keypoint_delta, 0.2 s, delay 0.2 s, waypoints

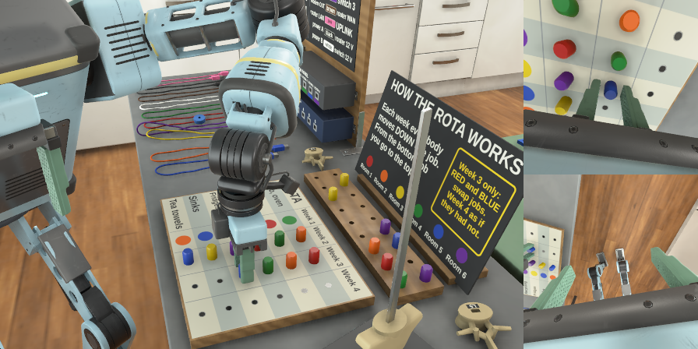R -247 264 356, 0 100 0, -69 0 -72, 110. L -35 526 596, 0 100 0, 28 0 -96, 30. Base. Camera 1307, -1 51 86, 100 1 0

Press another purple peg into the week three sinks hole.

R500500500 L527464512499501502499500502 B500500500
